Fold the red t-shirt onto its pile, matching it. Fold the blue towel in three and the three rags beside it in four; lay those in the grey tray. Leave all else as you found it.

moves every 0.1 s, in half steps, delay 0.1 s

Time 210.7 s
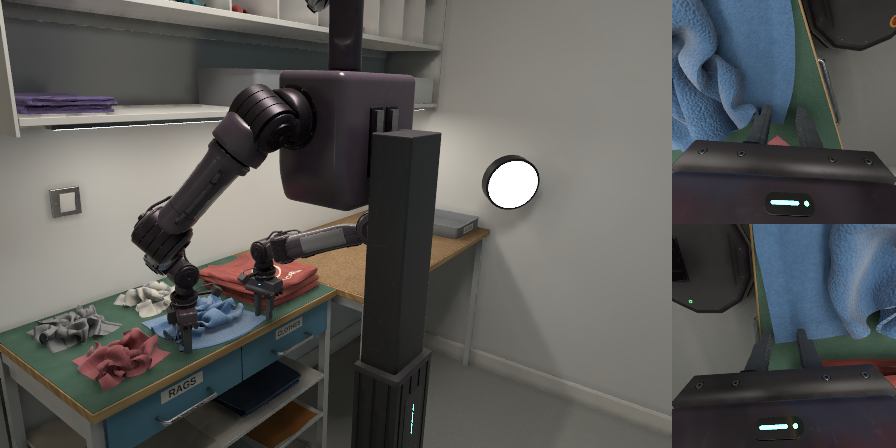C516 R449682596498600501414498551032e531597565 L404682546499600502541502409031e419579477

L499498498500510500500
R506500498 L499498498500506500500
R504500499501498502500
L502500499501502502500
R503498501500500500500
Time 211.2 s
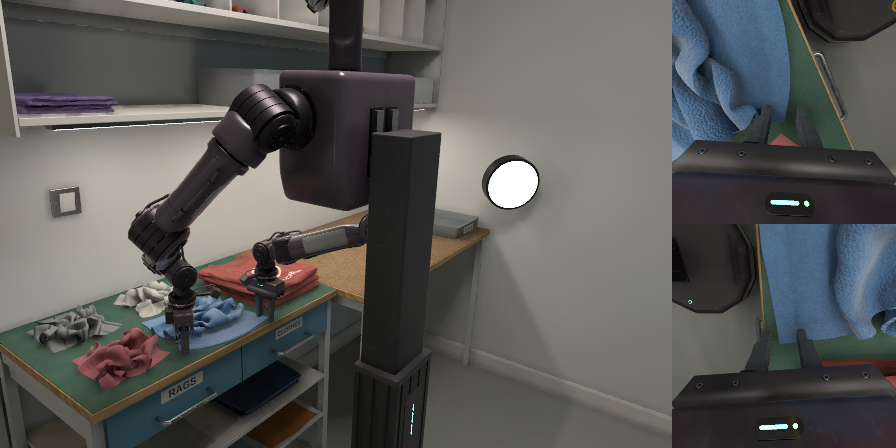C516 R450682595497600502414496550032e532597564 L404682546499600503532503405031e418578476

L502498499500500500500
hold
hold
hold
hold
R502502499 L502502499
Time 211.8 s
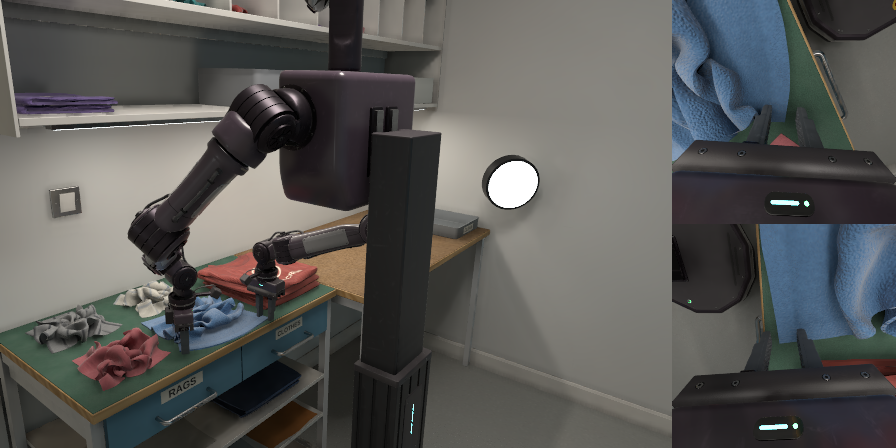C516 R450682595497600502414497550032e532597564 L404682546499600503532504405031e418578476

R502504499 L502504499
R500504500 L503506501
R500506500 L502506499
R502506499 L502506499
hold
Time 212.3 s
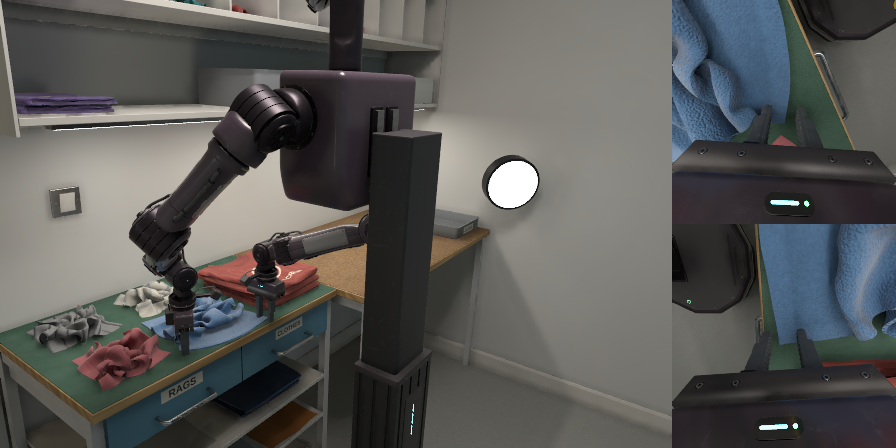C516 R450683595497600502414496550032e532597564 L404683546499600504532504405031e418578477

hold
R502504499500500500494 L502504499497500499495
R500504500 L503504501
R499504503499500498492 L501504504500500500492
R497504503 L500504506
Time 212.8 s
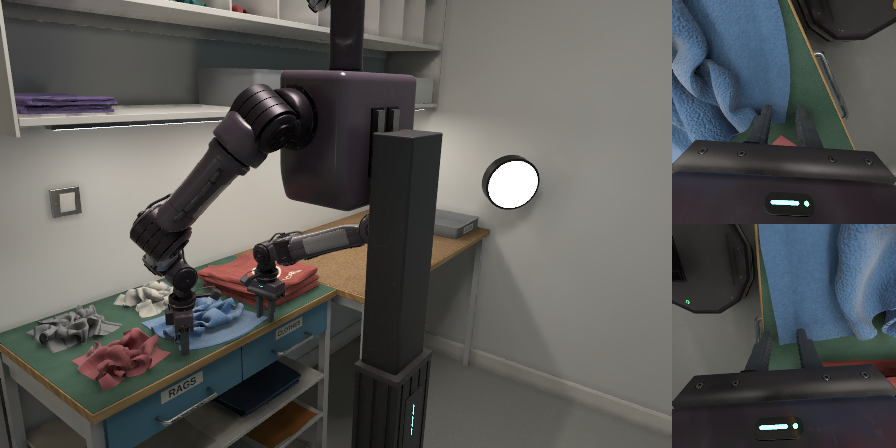C516 R450683595496600502414496551032e532597564 L403683546499600503532503405030e418578477

R497504503500500500492 L500504506
R498504501500500500492 L501504502497500499493
R500504500 L501504504
R500504500499500498493 L501504504500500500494
R497504503
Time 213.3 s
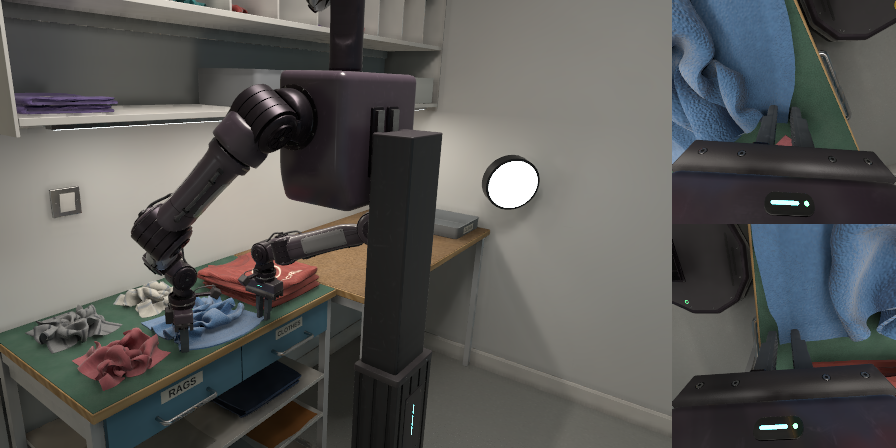C516 R449683596496600502414496551017e530597565 L403683547499600503532503405016e418578479

R495506504500500500495 L501504504500498500495
R495504504 L500504506
R497504503500500500497 L498506507500500500496
R497504503 L498504507
hold
